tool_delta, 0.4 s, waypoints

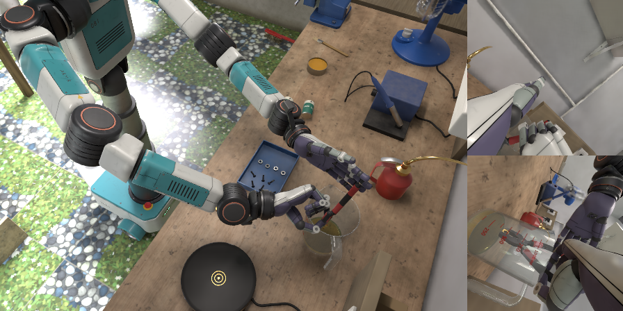R 216 748 346, 79 22 -57, 60 -13 79, 0, tips 21 37 103, 19 59 105, 7 33 70, -8 29 64, -17 31 56. L 191 680 407, -23 -4 -97, -97 5 22, 26, tips 55 -104 74, 26 -140 93, 4 -150 97, -17 -142 93, -40 -121 81. Camera 905, 1 82 58, 100 -1 0

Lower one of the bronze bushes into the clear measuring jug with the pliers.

R501504499500500500501t499518488i504485490m500500500r500499498l500500501 L500499498500501499501t501501501i500500500m500499500r500502503l500501500
